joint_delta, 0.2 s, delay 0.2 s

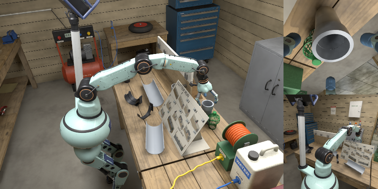R joints 12 53 44 1 61 -22, 702 -158 188, 22 -6 -97, 96 18 21, 99, tips 0 -58 147, 49 29 147, -50 29 147. Torso joints 261. Base. Camera 54 -1153 1068, 17 80 -58, 96 -26 -6

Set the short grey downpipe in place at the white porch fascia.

R499547470500482501501t500500500i500500500m500500500 B500500500
